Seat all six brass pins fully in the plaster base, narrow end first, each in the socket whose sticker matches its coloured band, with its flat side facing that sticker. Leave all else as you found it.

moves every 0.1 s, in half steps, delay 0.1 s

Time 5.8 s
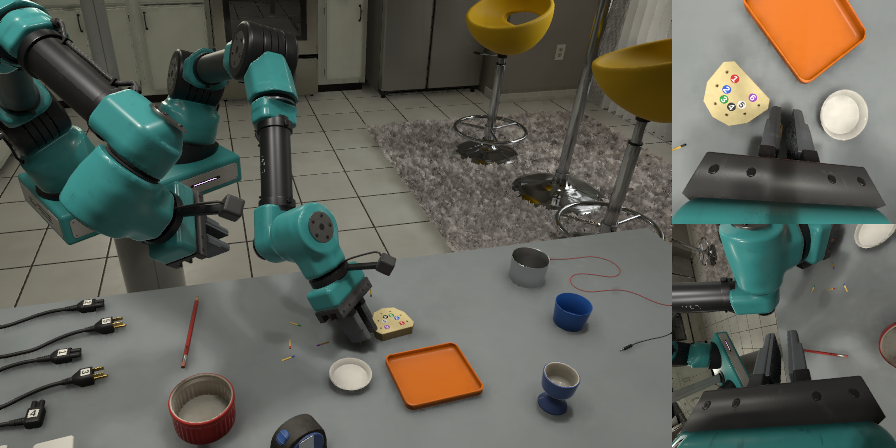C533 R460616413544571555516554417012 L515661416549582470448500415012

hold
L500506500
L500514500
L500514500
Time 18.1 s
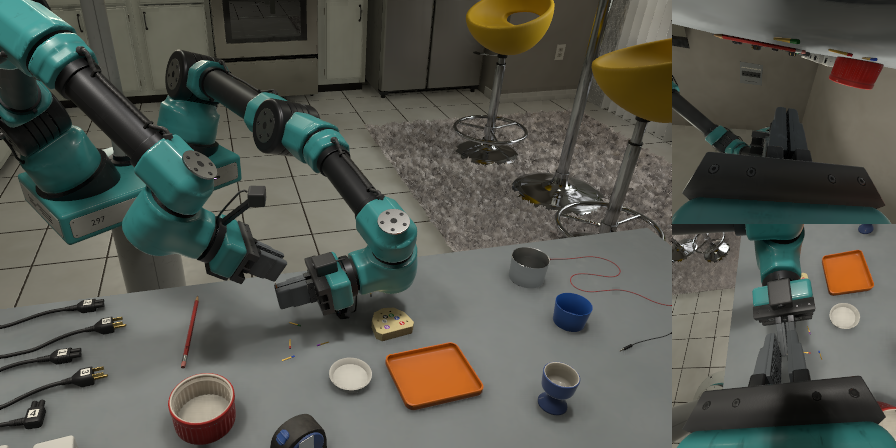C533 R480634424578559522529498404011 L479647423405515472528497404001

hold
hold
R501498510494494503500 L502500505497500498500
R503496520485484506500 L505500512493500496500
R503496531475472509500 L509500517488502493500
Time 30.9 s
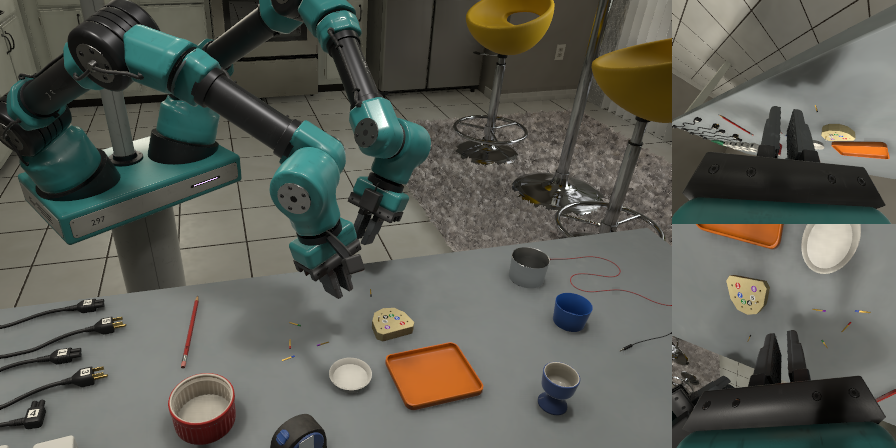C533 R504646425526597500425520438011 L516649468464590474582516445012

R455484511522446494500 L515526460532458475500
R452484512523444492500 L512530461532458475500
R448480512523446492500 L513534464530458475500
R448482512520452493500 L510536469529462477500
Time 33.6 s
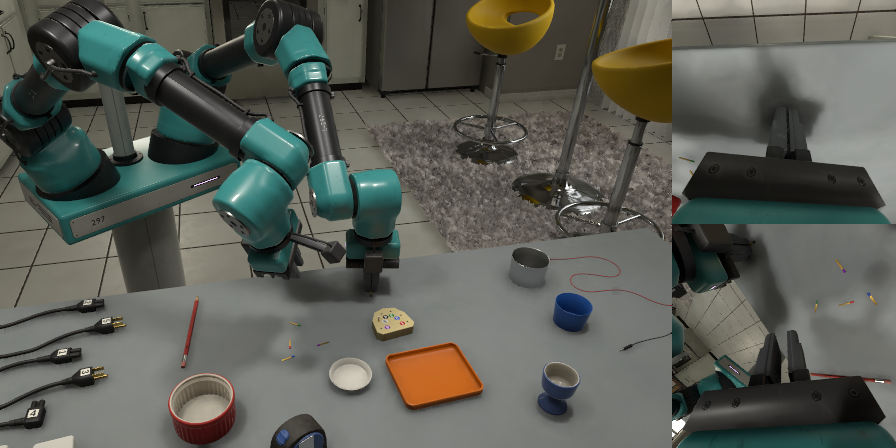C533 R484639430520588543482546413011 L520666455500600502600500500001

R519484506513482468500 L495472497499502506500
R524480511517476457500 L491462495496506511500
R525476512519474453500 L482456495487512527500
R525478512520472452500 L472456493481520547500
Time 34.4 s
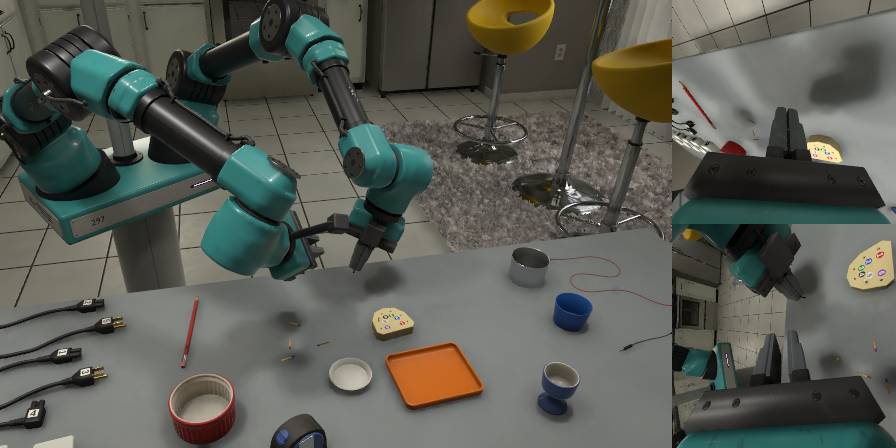C533 R493632434544557569537559428011 L513652453463592490592534480001

R516490513521472450500 L452464487476528560500
R514494517520474456500 L450466486478526556500
R511500517515482469500 L461472488481518542500
R507504516510490483500 L474482493490512526500
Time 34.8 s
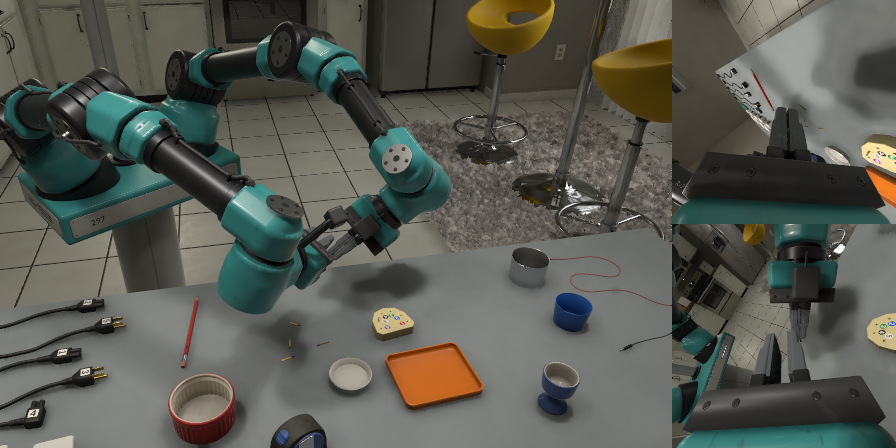C533 R497629436543529586571547448011 L502644450425565487563563454001

R504504509505496491500 L488490498495506513500
R501504503 L496500500
hold
hold
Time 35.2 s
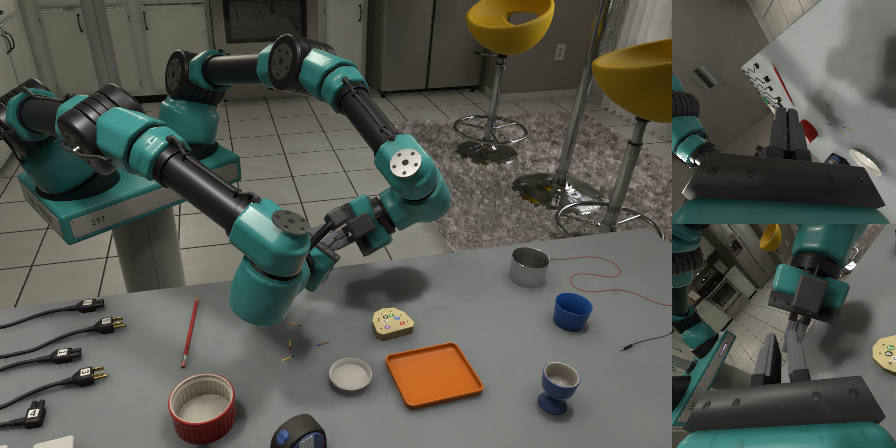C533 R498630439540518590580541456011 L498640448415551489548568445001

hold
R496510503499500506500
R494522503500502512500
R498524512
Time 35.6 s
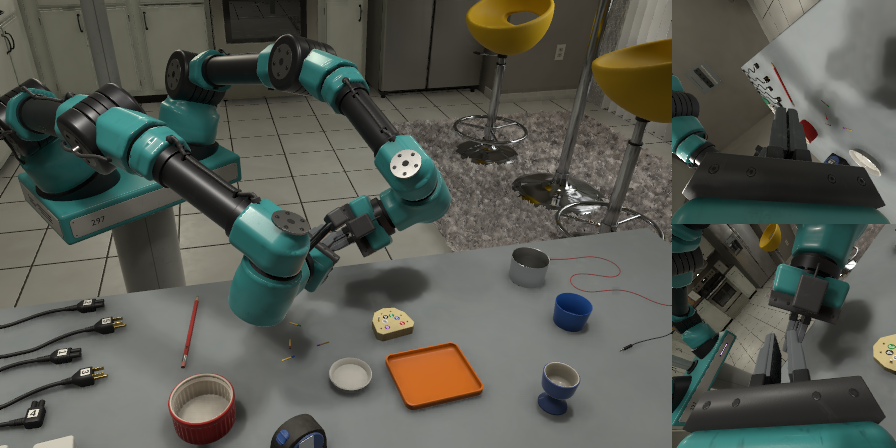C533 R498630439540519590579542456011 L498641449415551489548568445001

R503520520
R504512521
R502508513
hold
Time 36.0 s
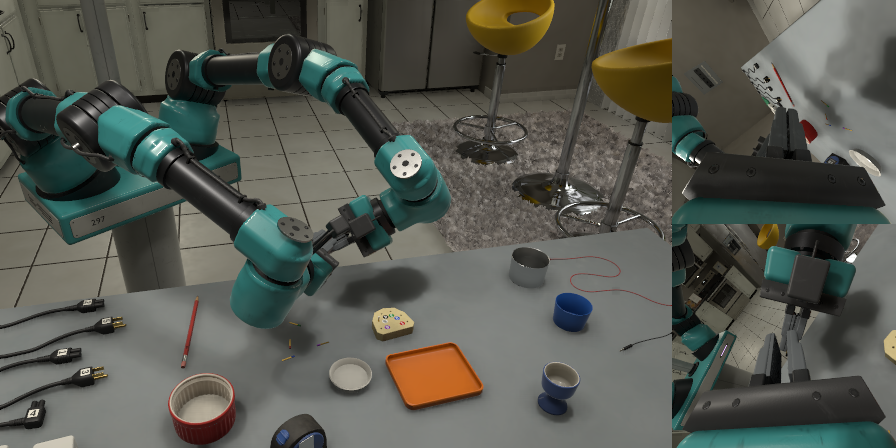C533 R498635443540520589577545455011 L498641449415551489548568445001

hold
R500500500500500500488
hold
hold
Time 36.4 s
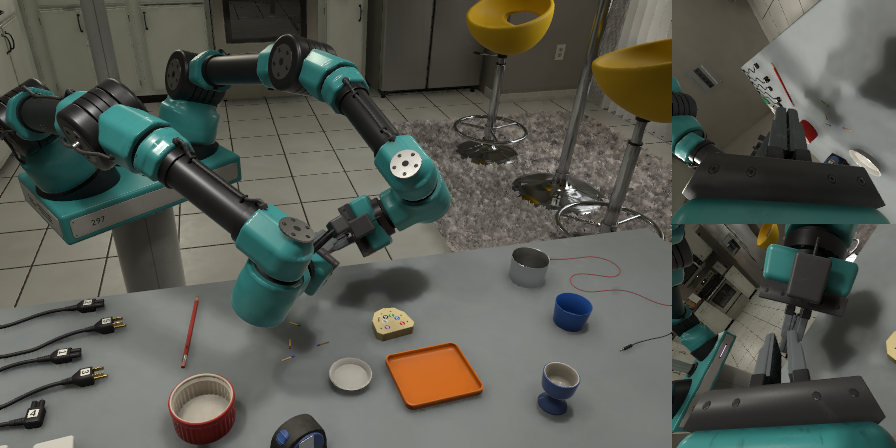C533 R498635443540520589577545455009 L498641449415551489548568445001

hold
hold
hold
L500500500500500500510
L500500500500500500509
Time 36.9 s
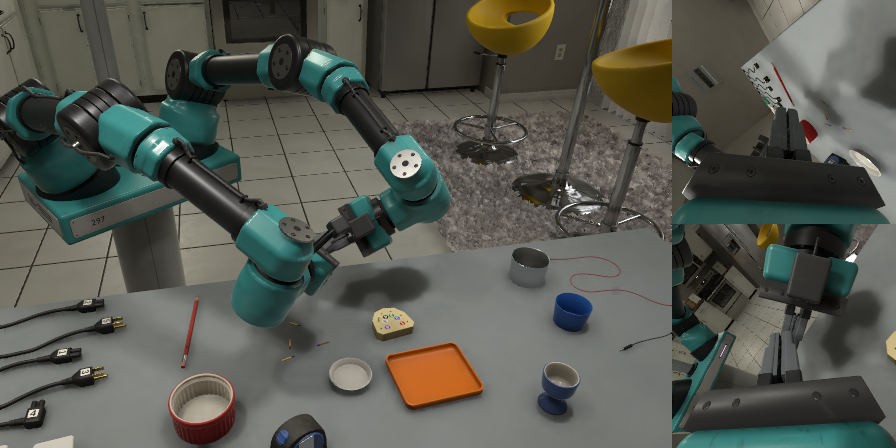C533 R498635443540520589577545455001 L498641449415551489548568445001

hold
hold
R499498497 L503498502
R498494492 L511494504
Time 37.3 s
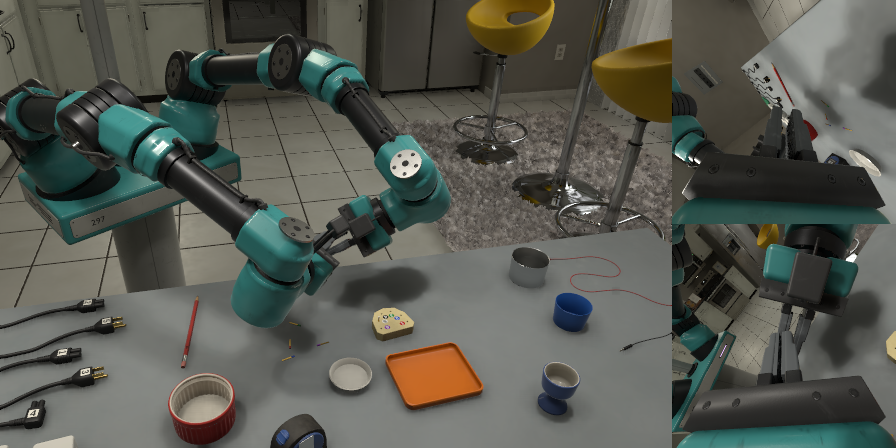C533 R498635443540520589577545455001 L498641449415551489548568445009

R502492485499502502500 L518492505
R508496482496508507500 L518494508
R519502483490522513500 L524494514497504498503
R528506483483536523500 L534496521489510496500
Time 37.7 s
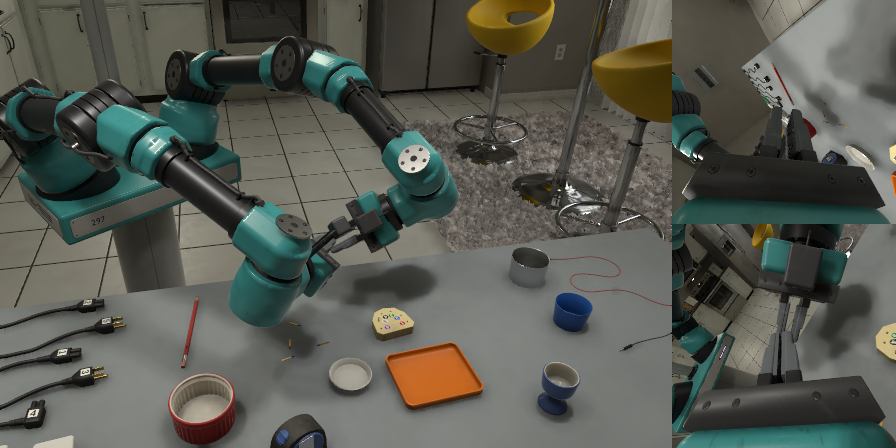C533 R499634440544524587573547451001 L502639450415551489548568444009

R535512483477544529500 L539498529483516493500
R537516484475548532500 L539502533482518492500
R537518484475550532500 L535502531482518492500
R537518484475552532500 L534504533480518491500
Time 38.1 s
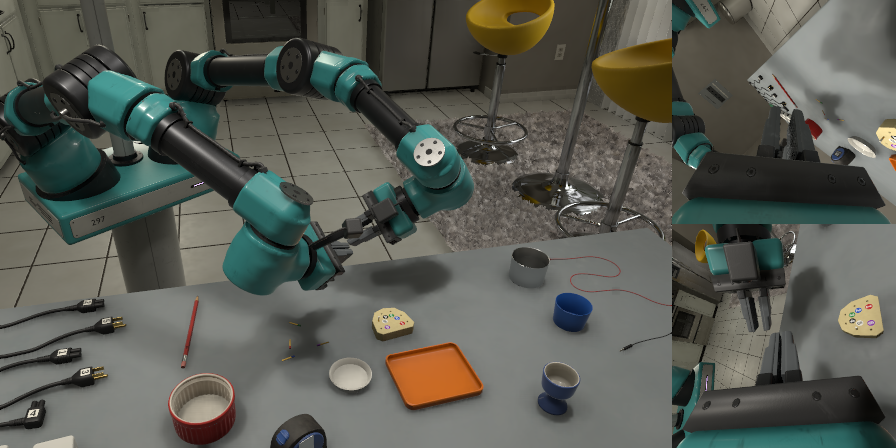C533 R506637436561548563541549423001 L510639457416554492544558431012

R536522485475550532500 L533506535480518491500
R535522487475548532500 L533506535480516491500
R532522488476546530500 L532506534482516492500
R530522487478544527500 L532506534482518492500
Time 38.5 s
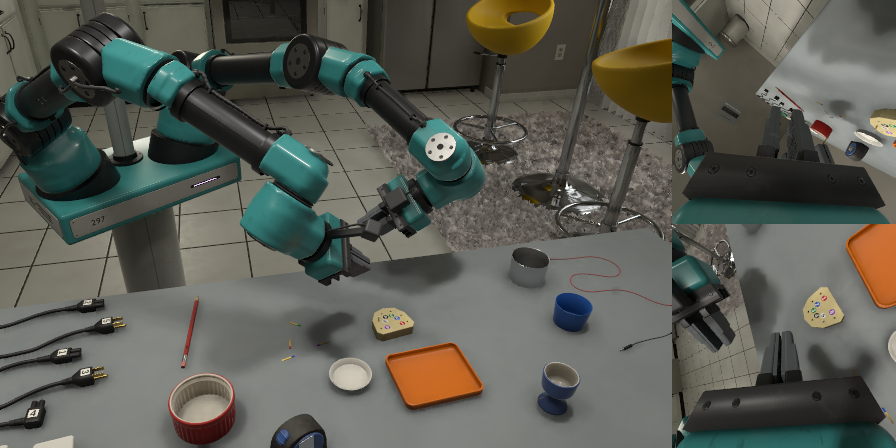C533 R513641433564569533504541409001 L517640463419558494538545419012

R527522488479540525500 L533508535482518492500
R525520491482536524500 L532508536482518492500
R524520493483536523500 L532508538482516492500
R523522492483536523500 L532508538482516492500
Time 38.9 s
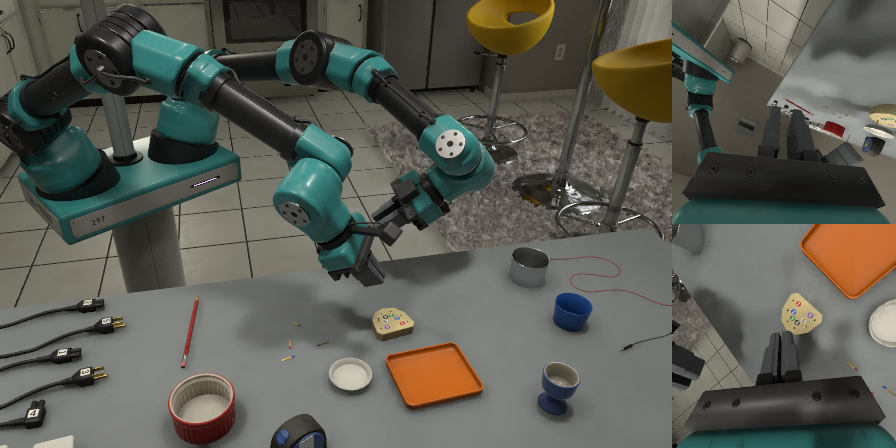C533 R519646430553585501466523409001 L525642472422563496527528408012

R523524492482534520500 L532508536482516492500
R523530492481536522500 L532508536484514491500
R518532492485530519500 L527506533488510493500
R513532493490518510500 L517504523493508496500
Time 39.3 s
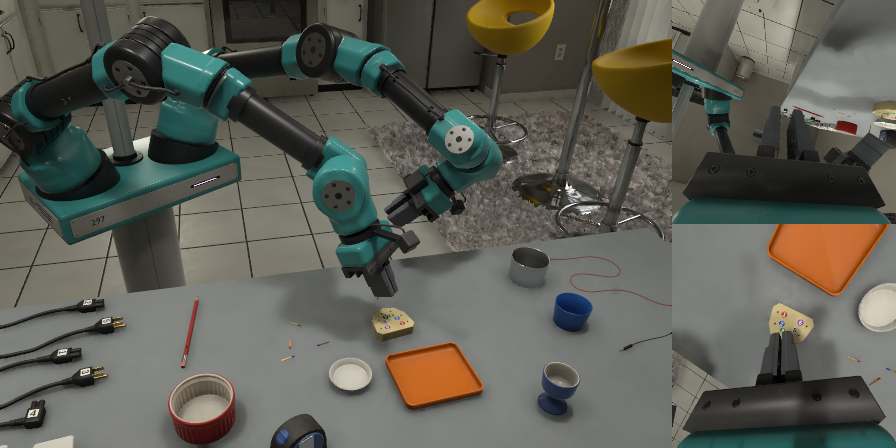C533 R524652429537591479442505419001 L532643480426567496518515403012

R506524497495508504500 L508502511497504498500
L504500505
hold
L500500500
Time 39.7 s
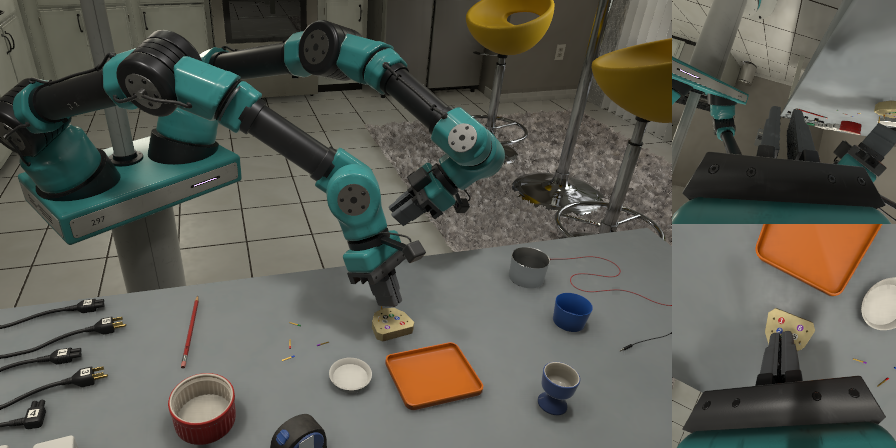C533 R525656428532591474437500422001 L534644483427568496516512402012

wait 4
R501504498
R502508497500502500500
R502510497
R501508498
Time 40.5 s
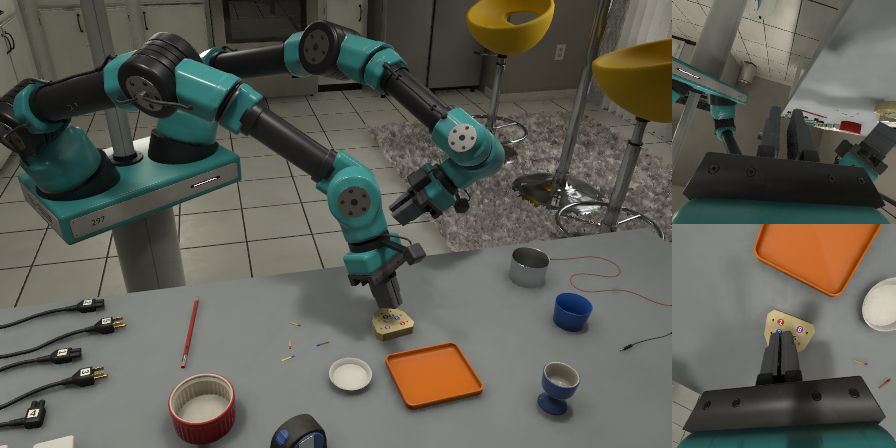C533 R526657428532591474437500423001 L533644482427568496516512402012

R500506500
R499504502
R500506500
R501506498
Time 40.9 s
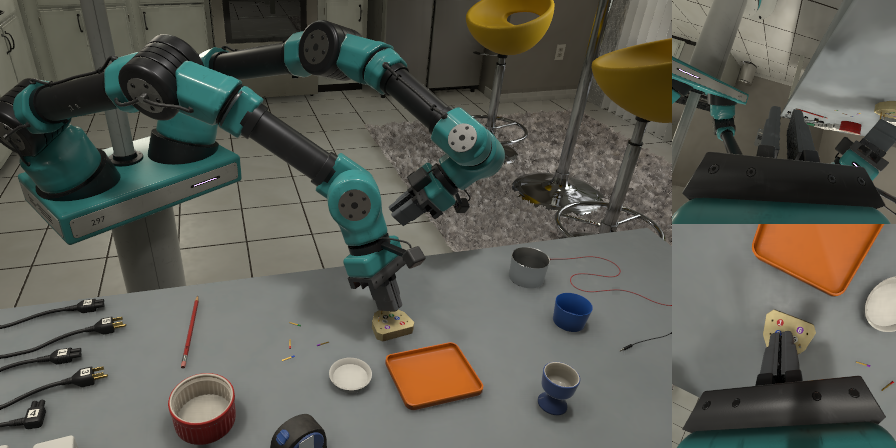C533 R526658428532591474437500423001 L533644482427568496516512402012

hold
R500502500
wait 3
R500504500
R500508500
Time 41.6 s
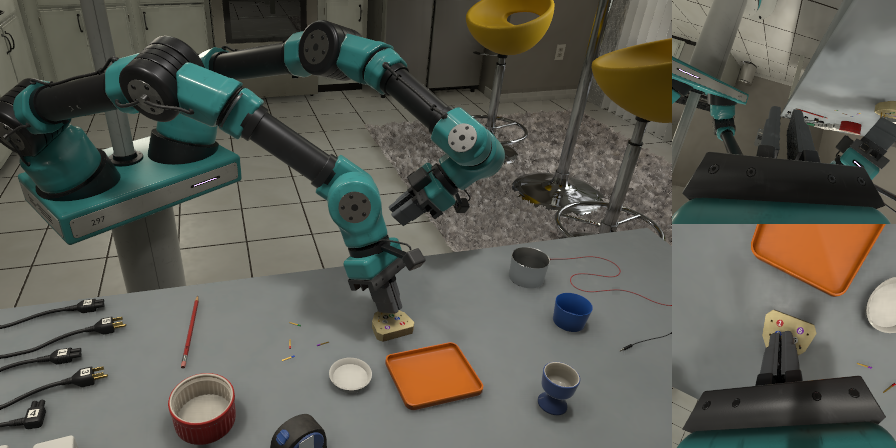C533 R526659427532591474437500423001 L533644482427568496516512402012

R500510500
R500510500
R500512500
R500512500
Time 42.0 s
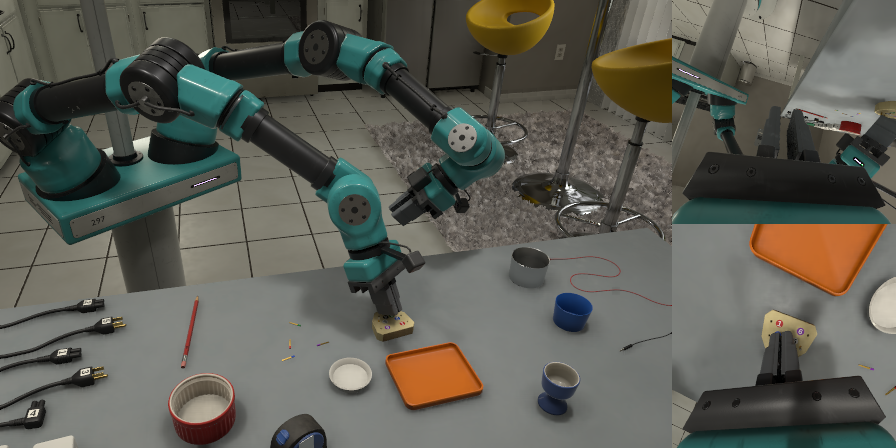C533 R526660427532591474437500423001 L533644482427568496516512402012

hold
R500508500
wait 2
R500506500
R500502500502500501510
R500502500502500501507
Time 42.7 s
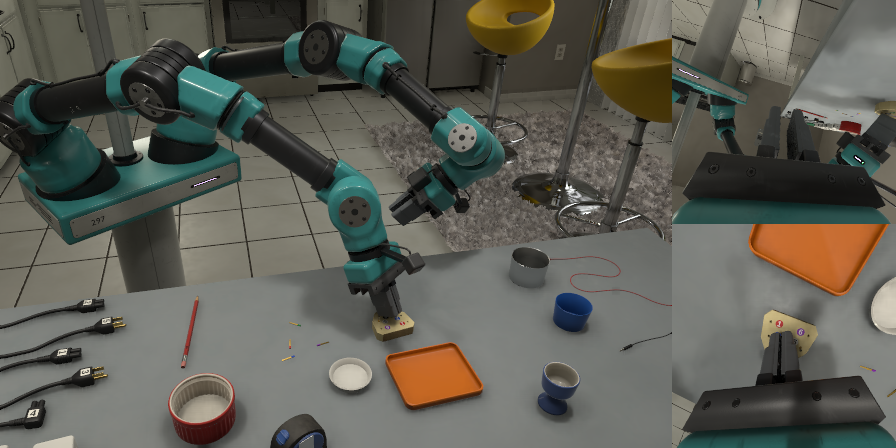C533 R526661427532591474437500422001 L533644482427568496516512402012

hold
hold
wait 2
R500490500
R498480499 L499500497498502499500
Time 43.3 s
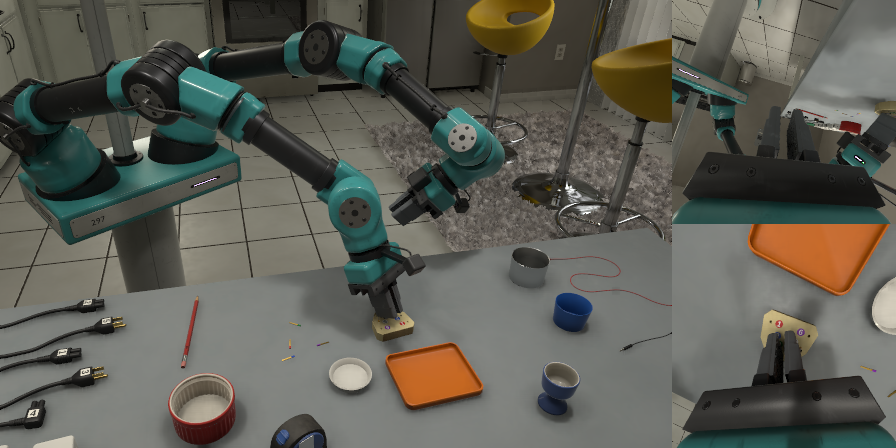C533 R526661427532591475437501423007 L533644482427568496516512402012

R490472497503504502500 L492502489492508498500
R479472493509512505505 L483504477487518495500
R462476481519526511500 L472506459476532489500
R446482474531540517500 L464510446467544486500
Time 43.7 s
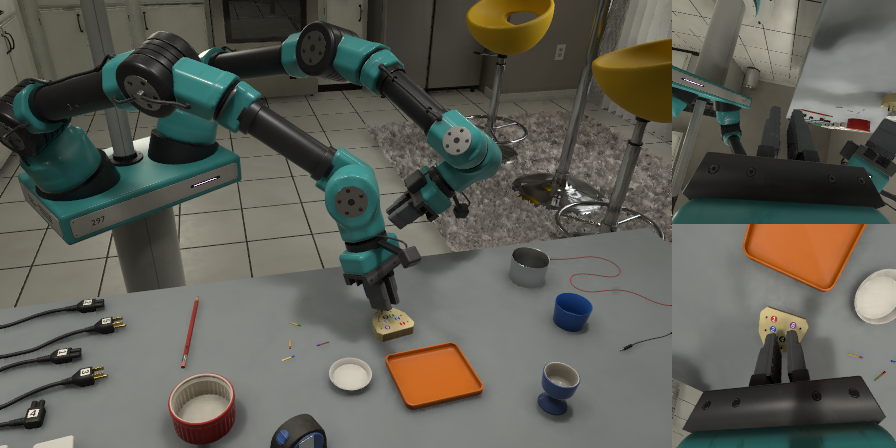C533 R522655426528593477432502427012 L531645479429570498506504400012

R435486473538548521500 L462510445462550486500
R430492473540550522500 L463508447462552486500
R427496471541550521500 L463506447462554486500
R425498470540550522500 L464506450464556487500
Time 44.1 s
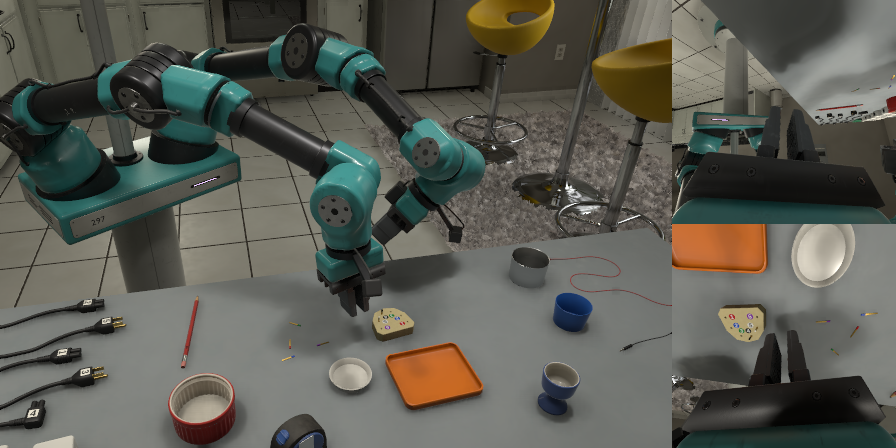C533 R510652421511599495412507453012 L524646468436577503472480406012

R423498473538548521500 L465506456466556488500
R421500474538548521500 L462506456467556489500
R417500472538550521500 L462504456467558489500
R416502474538550521500 L463504459469560490500
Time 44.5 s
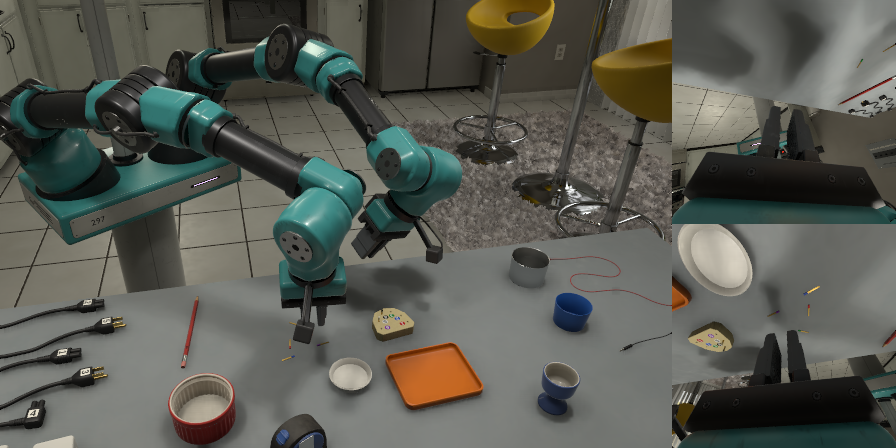C533 R491652414498596526400500495012 L514648457447585508430462440012

R414500473538548521500 L463504464471560491500
R413500475539546520500 L462506465471560491500
R413500475536544518500 L464506466473560492500
R416498474531540517500 L463506468475562491500
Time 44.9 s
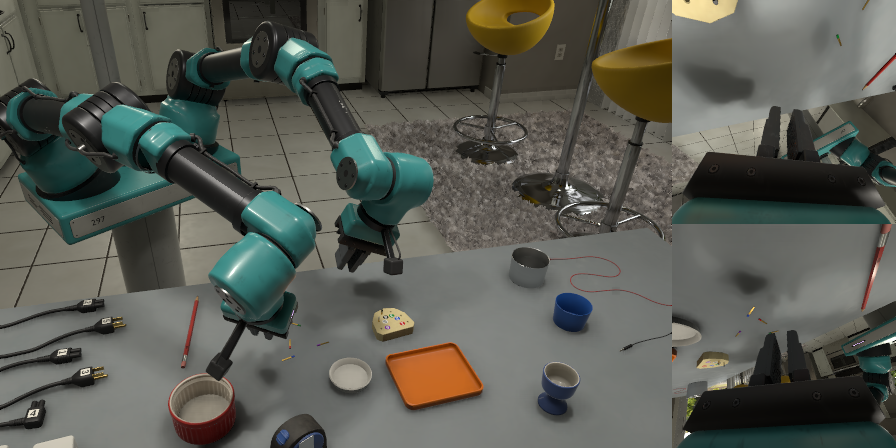C533 R475652410499586551405484525012 L507649449457590510411459481012

R437498481524528514500 L464508471475562491500
R457500487516518509500 L464508471475564491500
R480500496 L466508474477566492500
R492500498502502501500 L465508476479566493500
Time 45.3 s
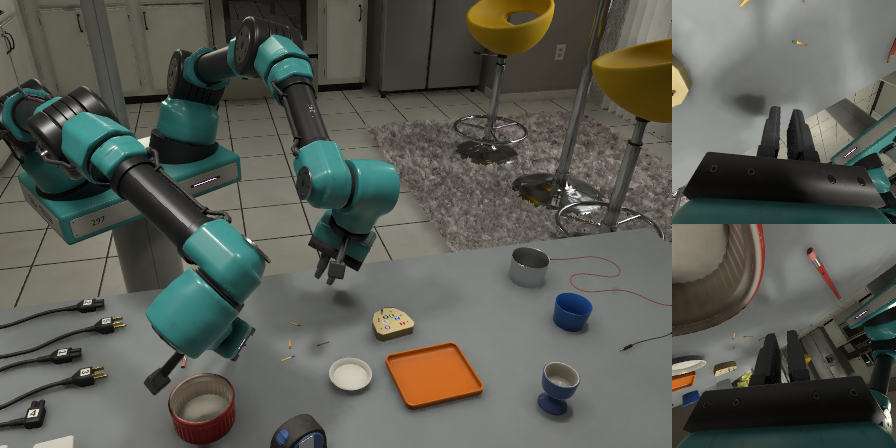C533 R460652405504576565415469542012 L498650442469595511414468539012

L469508478481564494500
L468510480482564492500
L469512481482566492500
L473512483483566493500
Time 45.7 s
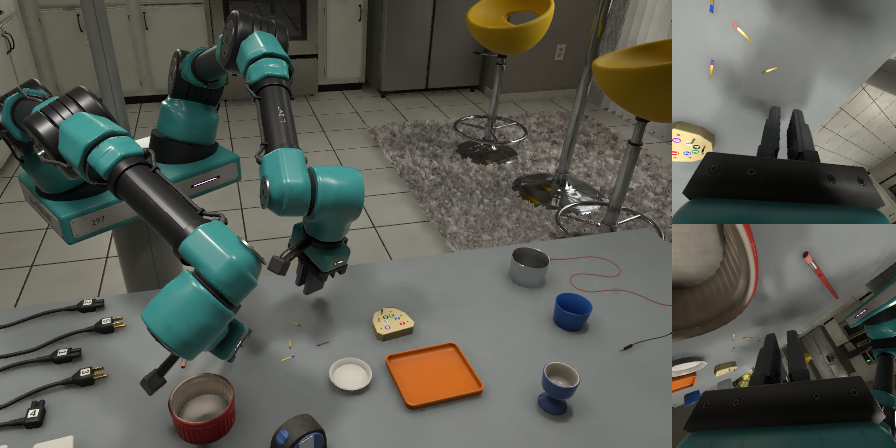C533 R460652405504575566415468542012 L491653437480598509443481580012

L474512485485566494500
L474514485486566492500
L476516485486568492500
L480518487488568493500
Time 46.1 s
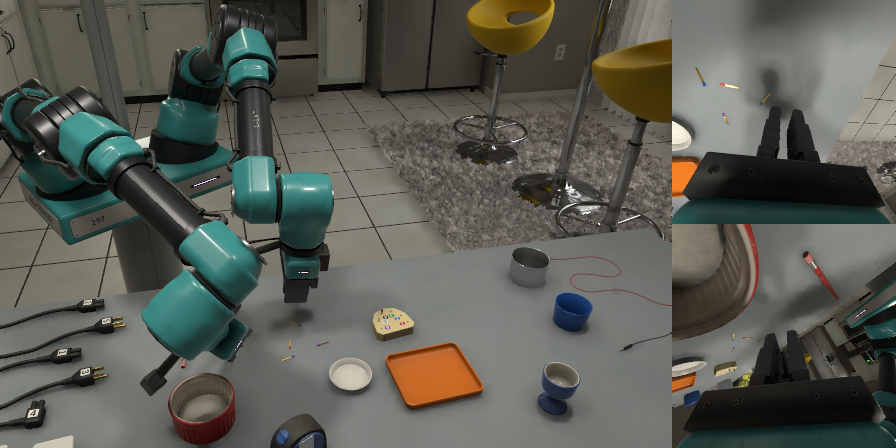C533 R460652405504575566415468542012 L486655434488599506483492598012

L484520491489564491500
L484522491490558492500
L489524491494540494500
L492526493497520498500
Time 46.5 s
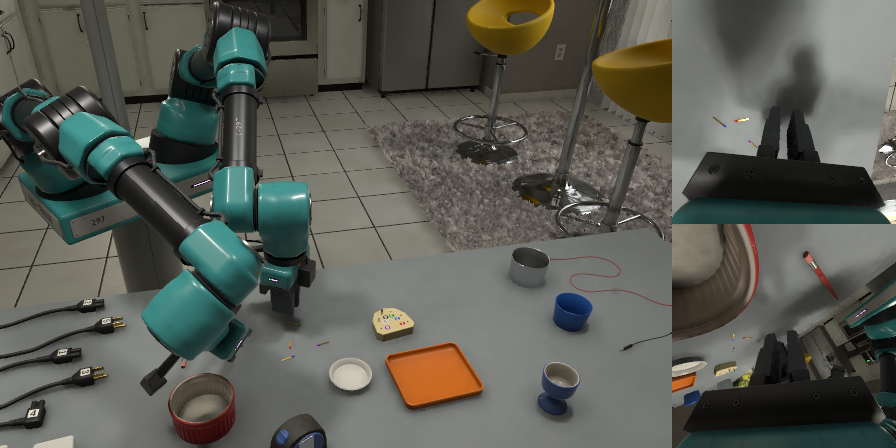C533 R460652405504575566415468542012 L481660431497600501535500594012

L497516496
hold
hold
hold
L501506498
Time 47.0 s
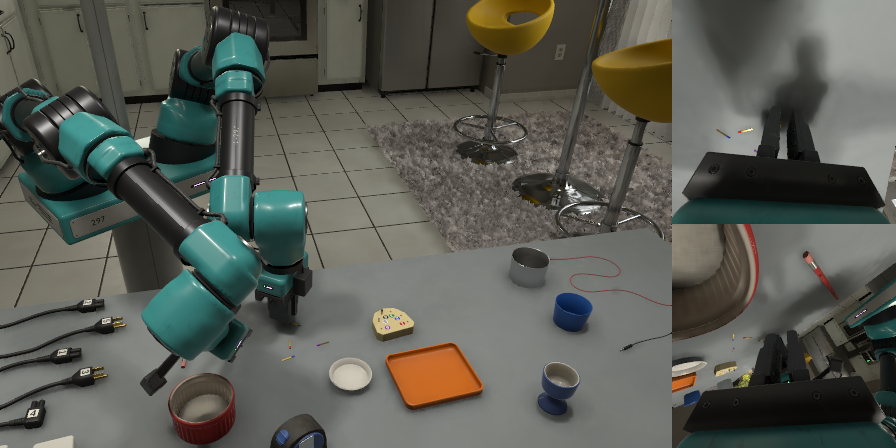C533 R460652405504575566415468542012 L481663430498600501539500592012

L502514497501500498500
L502516497
L500510500
L500506500
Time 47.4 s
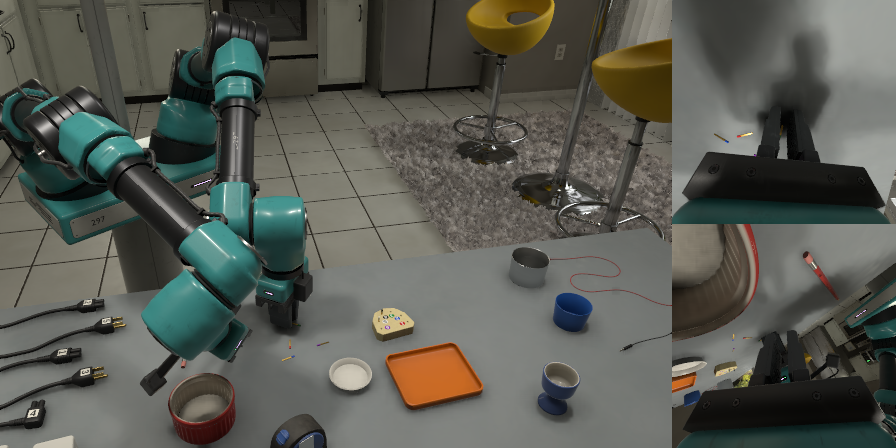C533 R460652405504575566415468542012 L481665430498600501539500592012

L500506500
hold
L500504500500500500488
hold
hold
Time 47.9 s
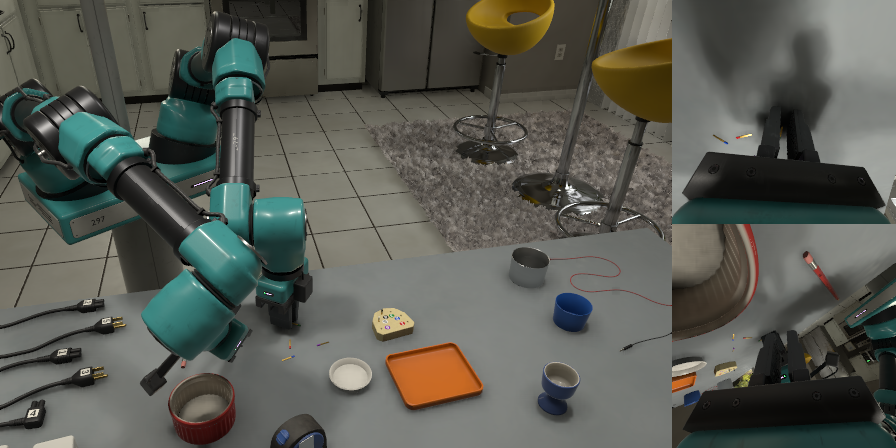C533 R460652405504575566415468542012 L481666430499600501539500592010

hold
hold
hold
hold
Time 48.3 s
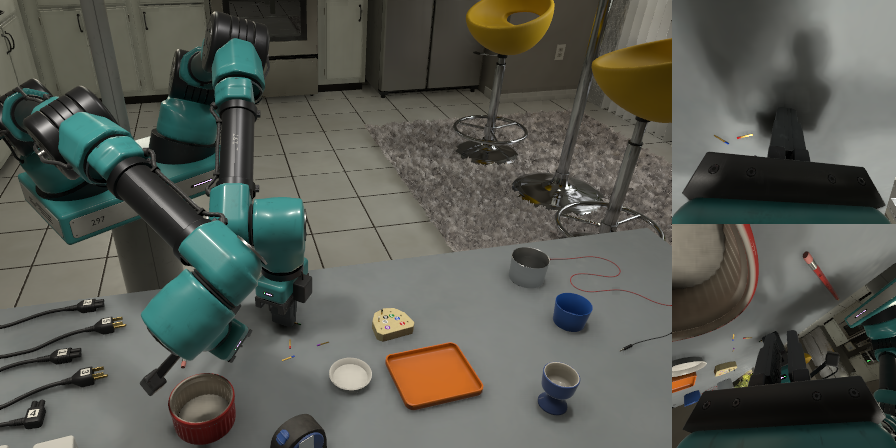C533 R460652405504575566415468542012 L481666430499600501540500592000

hold
L502508501
hold
hold
